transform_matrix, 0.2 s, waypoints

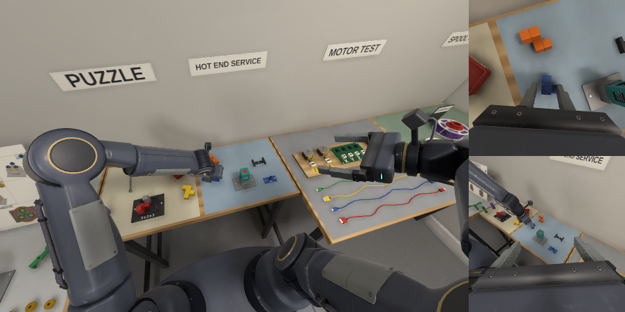R 259 -342 345, 71 47 -52, 61 -79 12, 110. L 489 -46 37, 37 -16 -91, -41 -91 0, 39. Base. Camera 46 -22 670, 63 -18 -76, -27 -96 0
right matrix: 0.356 0.608 0.710 0.259 0.402 -0.785 0.470 -0.342 0.844 0.118 -0.524 0.345; gripper: 0.110
left matrix: 0.834 -0.409 0.371 0.489 -0.375 -0.912 -0.164 -0.046 0.405 -0.003 -0.914 0.037; gripper: 0.039
base: 0.000 0.000 0.000

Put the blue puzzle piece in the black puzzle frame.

right matrix: 0.355 0.607 0.711 0.258 0.403 -0.785 0.470 -0.342 0.844 0.120 -0.523 0.345
left matrix: 0.833 -0.413 0.369 0.490 -0.378 -0.911 -0.165 -0.045 0.404 -0.002 -0.915 0.036; gripper: 0.009
